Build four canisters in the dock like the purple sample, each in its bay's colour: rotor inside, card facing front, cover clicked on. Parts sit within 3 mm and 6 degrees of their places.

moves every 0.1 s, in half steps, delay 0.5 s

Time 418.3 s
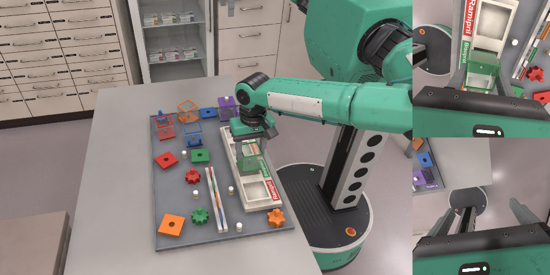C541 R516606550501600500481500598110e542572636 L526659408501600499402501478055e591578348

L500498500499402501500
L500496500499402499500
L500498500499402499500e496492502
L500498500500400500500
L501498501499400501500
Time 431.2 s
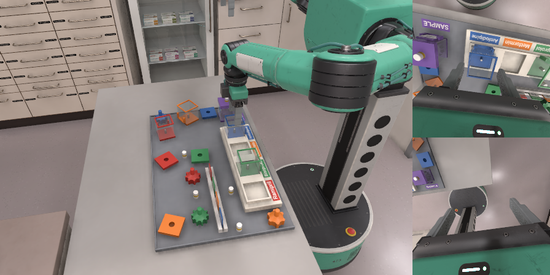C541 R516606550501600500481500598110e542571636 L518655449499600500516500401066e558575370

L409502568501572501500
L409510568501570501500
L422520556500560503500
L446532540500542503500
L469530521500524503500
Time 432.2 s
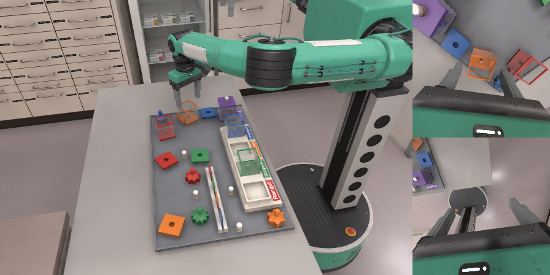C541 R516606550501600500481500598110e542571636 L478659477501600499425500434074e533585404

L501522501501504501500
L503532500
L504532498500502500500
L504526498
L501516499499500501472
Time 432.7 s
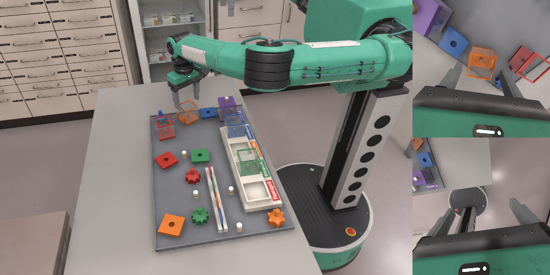C541 R516606550501600500481500598110e542571636 L477661478500600500423500436074e533587405

hold
hold
hold
hold
L503494497
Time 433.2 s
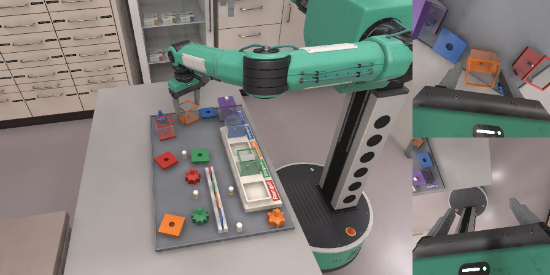C541 R516606550501600500481500598110e542571636 L477668478500600500422500438072e532591406

L503484497
L506464497500498500500e503478500
L508446494500492500500
L519434480500470500500
L533434462500446500500
L548432443501422499500
L556432435501408499500
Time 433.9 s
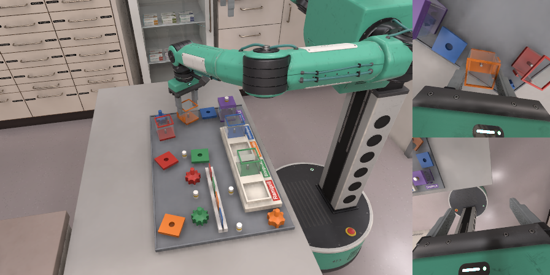C541 R516606550501600500481500598110e542571636 L477667478499600500422499438055e532591406

L559436432500400500500e550446432
L562444432500398500500e553446438
L562462432499398499500
L560480430500398497500
L560494430501400499500
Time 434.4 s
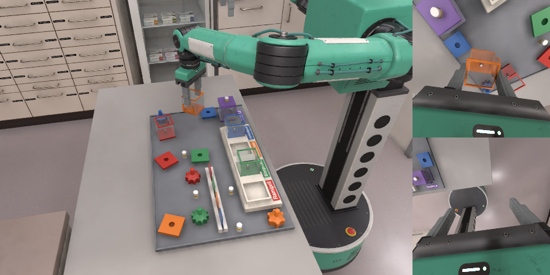C541 R516606550501600500481500598110e542571636 L485651469499600500456500410055e537580397

L559496432500400500500
L560498430499398499500e561480447
L560500430499398499500e562482449
L559508432500400500500e564492450
L558522436500404500500e559502452
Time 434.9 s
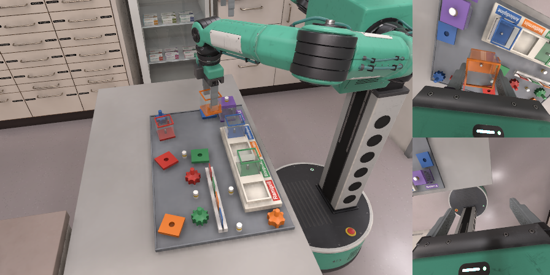C541 R516606550501600500481500598110e542572636 L498641454499600500535500406055e552568380

L548550446501418499500e541518462
L537574458501438499500
L522574477500464500500
L511554491
L504526498500496500500
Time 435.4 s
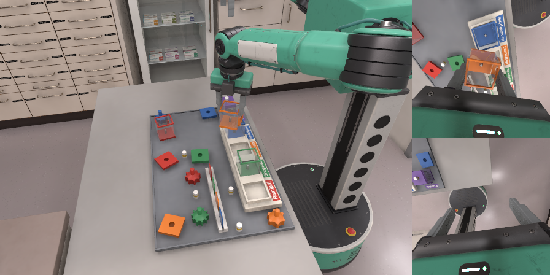C541 R516606550501600500481500598110e542571636 L515642435498600500598502478055e569564365

hold
L503498500500500500500
hold
hold
L501500501
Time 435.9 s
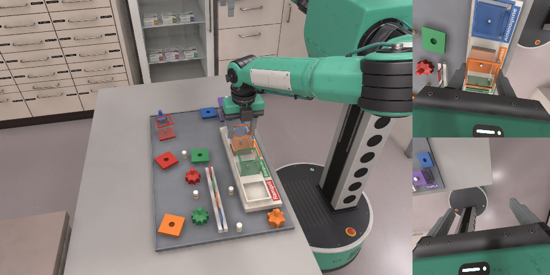C541 R516606550501600500481500598110e542571636 L521658428499600500599501517055e574570359

L501504501500502500500
L501506501
L501508501
L503512500
L503514500
L503514500
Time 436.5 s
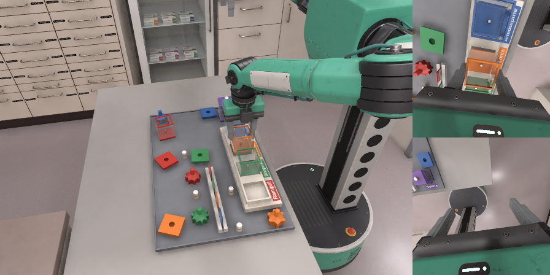C541 R516606550501600500481500598110e542571636 L522658428499600500599501517055e574571359

L503512500
L503508500
L503504500
hold
hold
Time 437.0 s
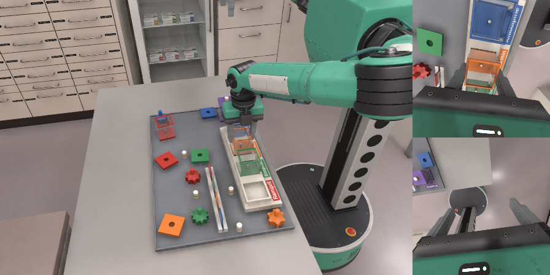C541 R516606550501600500481500598110e542571636 L521661428499600500599501516055e573572359

L503498500
hold
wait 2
L501498499500500500511
hold
hold
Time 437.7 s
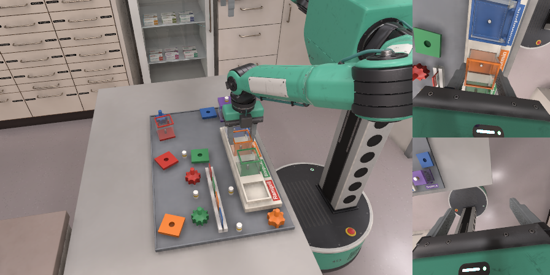C541 R516606550501600500481500598110e542571636 L522663428499600500599501516055e572573359

L501500501
L501494501
R503498500 L501482501
L503468500
L501454501
L490454505
L465472517500498500500
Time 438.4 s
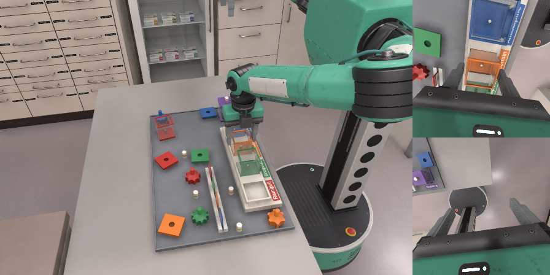C541 R516606550501600500481500598110e542571636 L521663428499600500599501516066e572573359

L437492529500494500503
L416500542500492500500e428494559
L404500547500492500500
L401498549499492501500
L402498548499492501505
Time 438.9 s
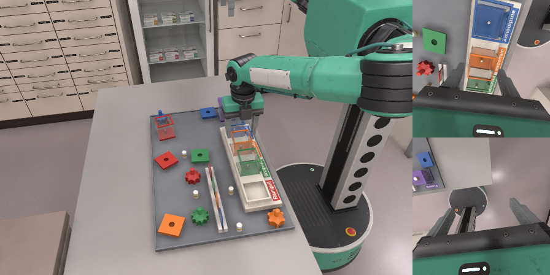C541 R516606550501600500481500598110e542571636 L521655429499600500599501516066e574570359

L401498547500492503500
L401502547501492501500
L399504548501492501500
L401512547501490501500
L401524547500490503500
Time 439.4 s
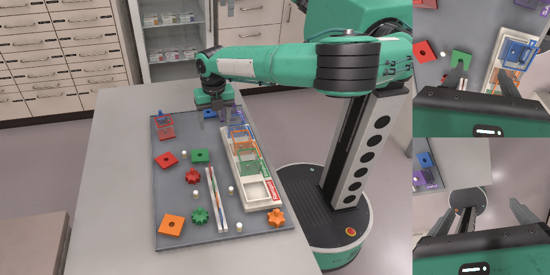C541 R516606550501600500481500598110e542571636 L499654438500600500597500522069e557569373

L413528539500492503500
L440522529
L468512514500498503500
L489504503
hold
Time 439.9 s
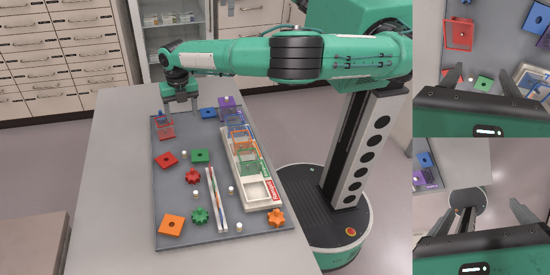C541 R516606550501600500481500598110e542571636 L472655450500600500595500530074e541575393

hold
hold
L503510497
L503524497
L503534497
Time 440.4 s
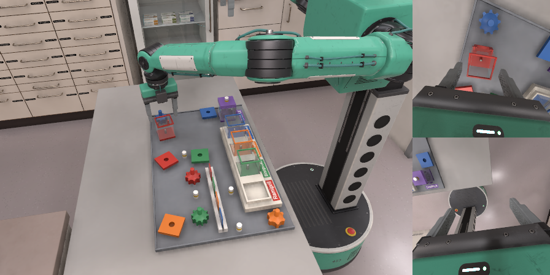C541 R516606550501600500481500598110e542571636 L458660457500600500594500533074e533582406

L503534497
L503526497500500500500
L504516498500500500472
hold
hold
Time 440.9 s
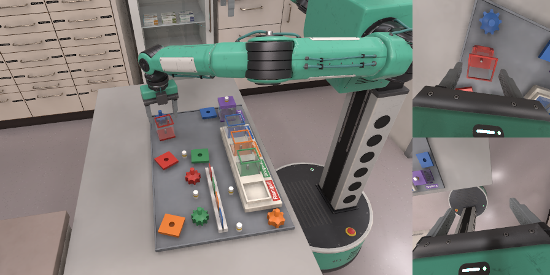C541 R516606550501600500481500598110e542571636 L458662457499600500594501533074e533584406

hold
L501494499
L501484499
L501466499
L504440496
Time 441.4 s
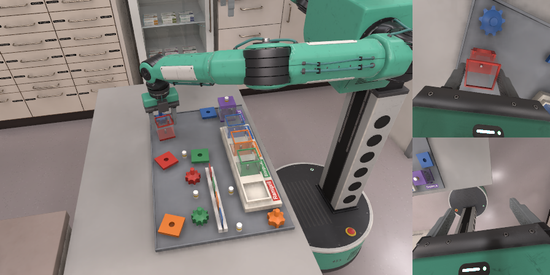C541 R516606550501600500481500598110e542571636 L458669457500600500594500533061e532587406

L508418494500504500500
L521408481500512500500e518448481
L536412465500524500500
L555432442500538500500
L570456429501548499500
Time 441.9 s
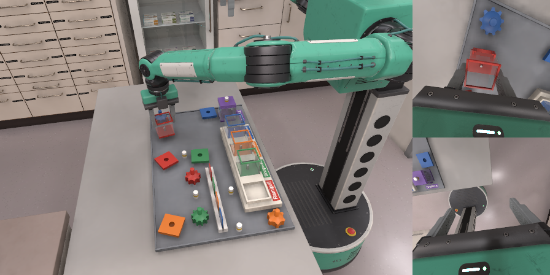C541 R516606550501600500481500598110e542571636 L458665457499600500594501533055e532586406

L578480420500552497500
L578492420499554499500
L578498420500556500500
L578500420500556500500
L581500420500556497500
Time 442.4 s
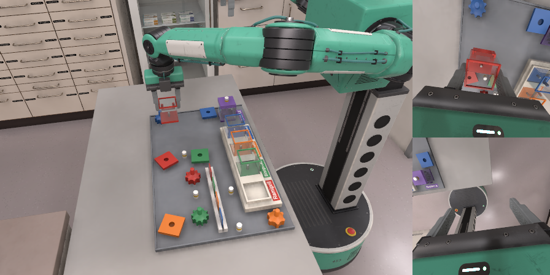C541 R516606550501600500481500598110e542571636 L467645448499600500599501513055e539573397

L581498420499556499500e573508429
L578498420500556500500e579508431
L578500420500554500500
L580500421500554497500
L580498421499556499500
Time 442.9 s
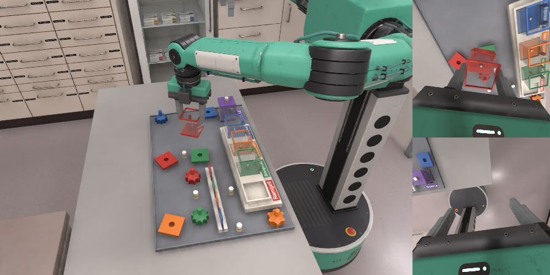C541 R516606550501600500481500598110e542571636 L487643428499600500593501464055e556571373

L578498420500556500500
L577498421500554500500
L577502424499552499500
L569510433499548499500e587526469
L551540449500536497500
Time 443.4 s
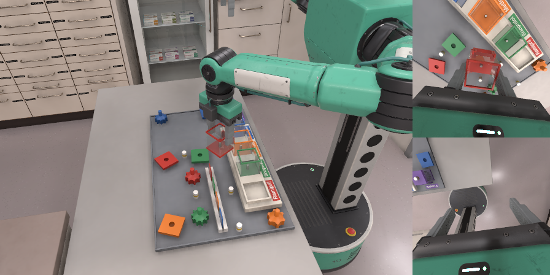C541 R516606550501600500481500598110e542571636 L507643408499600500565500424055e578575355

L533566468501524499500
L517568485500512500500
L507550496
L503524500
L503508503
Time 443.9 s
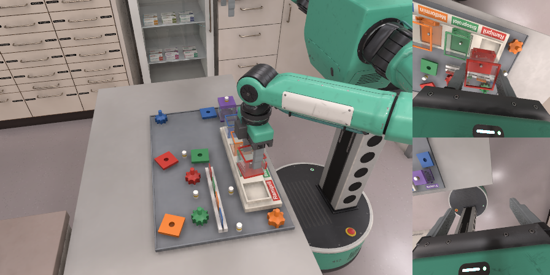C541 R517606549501600500481500598110e542571636 L526645389499600500524500403055e604583343

hold
hold
hold
hold
hold
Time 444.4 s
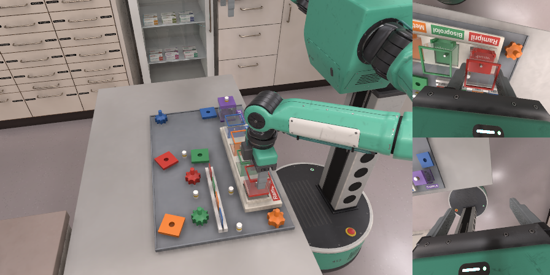C541 R516606549501600500481500598110e542571636 L529658386500600500517500401055e609589341

L500496503
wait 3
L503502500
L503506500
L503508500
L501510501
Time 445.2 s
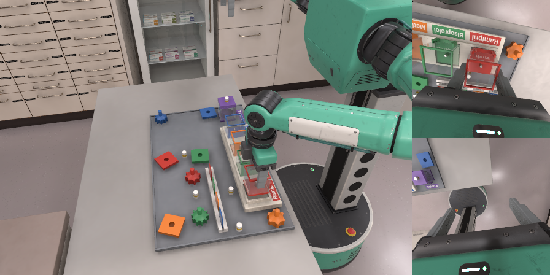C541 R516606550501600500481500598110e542571636 L529658386499600500517500401055e608589341

L501512501
L501514501
L503512500
L503512500
L501508501
L501504501
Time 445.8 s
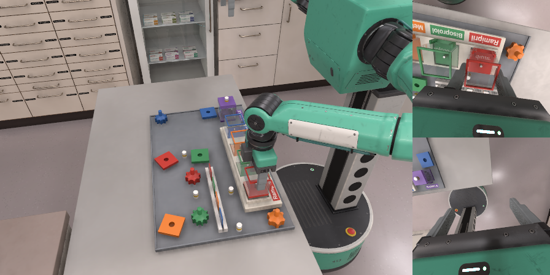C541 R516606550501600500481500598110e542571636 L529660386500600500517500401055e608589341

L501502501499502501500
hold
L501502501500500500500
hold
hold
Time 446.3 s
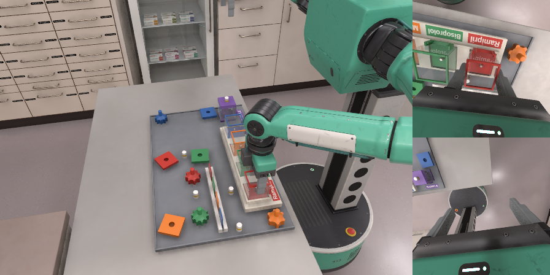C541 R516606550501600500481500598110e542571636 L529664386500600500517500401055e608590341

L501498501
hold
hold
hold
L503498500500500500511
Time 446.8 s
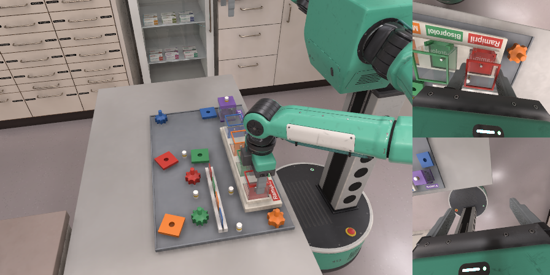C541 R516606550501600500481500598110e542571636 L529664386500600500516500401055e607590341

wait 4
L501488501
L501474501
L501458501
L501448501500500500497
L487460493
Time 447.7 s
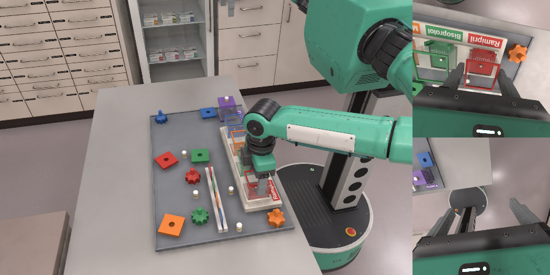C541 R516606550501600500481500598110e542571636 L529664386500600500516500401066e607590341

L466480484500500500483
L440500473
L418506464500500500486e435484519
L404518459
L403530457
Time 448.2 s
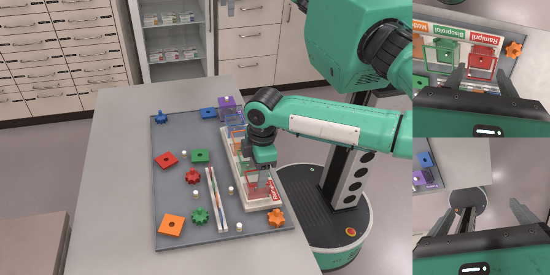C541 R516606550501600500481500598110e542571636 L528655386499600500516500401063e609589341

L405540457
L410542459
L430532469
L454518481
L479506491
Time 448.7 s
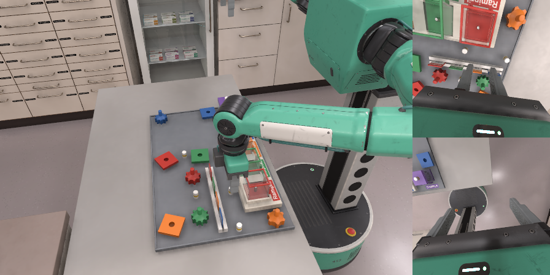C541 R516606550501600500481500598110e542571636 L509657377500600500516500401032e597586344

hold
hold
hold
L501508501e493496504
L500516503
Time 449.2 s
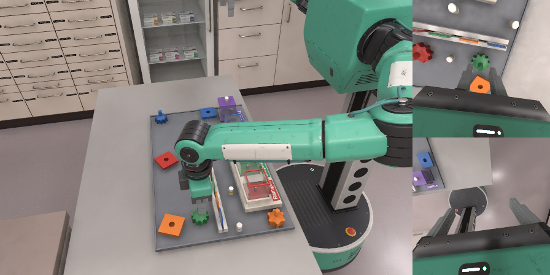C541 R516606550501600500481500598110e542571636 L491665369500600500516500401032e580589350

L500522503
L501524501
L501520501
L503512503
hold
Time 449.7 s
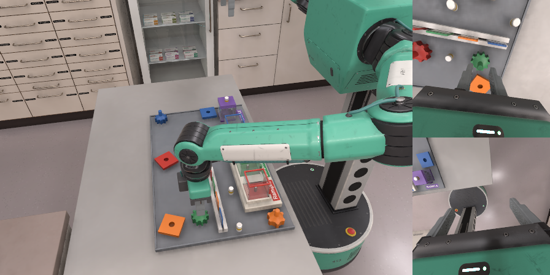C541 R516606550501600500481500598110e542571636 L491666369500600500516500401032e579589351

hold
hold
L501498499500500500475
hold
L501498501
